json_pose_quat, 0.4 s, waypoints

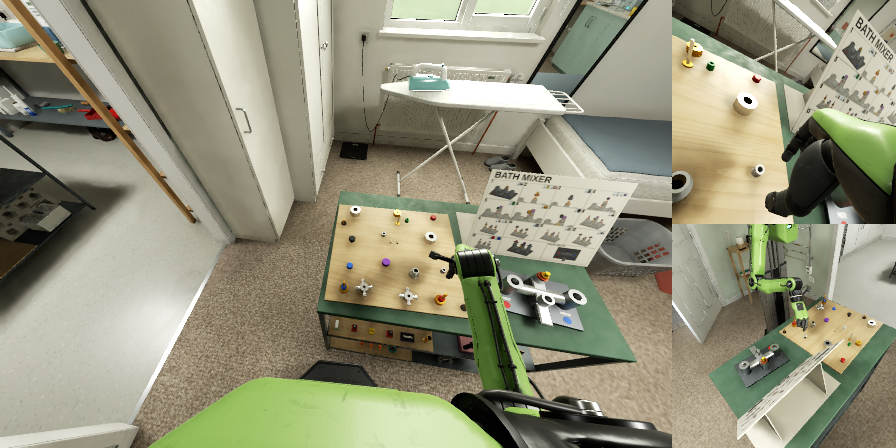R 472 -333 84, -3 -6 -100, 86 -51 0, 27, tips 15 18 124, 15 76 125, 6 43 74, -10 40 66. Base. Camera 124 6 734, 60 5 -80, 9 -100 0
{"arm": {"position": [0.472, -0.333, 0.084], "rotation": [0.017, 0.868, 0.496, -0.029], "gripper": 0.027, "thumb": [0.015, 0.018, 0.124], "index": [0.015, 0.076, 0.125], "middle": [0.006, 0.043, 0.074], "ring": [-0.010, 0.040, 0.066]}, "base": [0.000, 0.000, 0.000]}

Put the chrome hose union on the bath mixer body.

{"arm": {"position": [0.475, -0.232, 0.064], "rotation": [0.000, 0.791, 0.611, 0.001], "thumb": [0.015, 0.017, 0.124], "middle": [0.005, 0.043, 0.074]}}
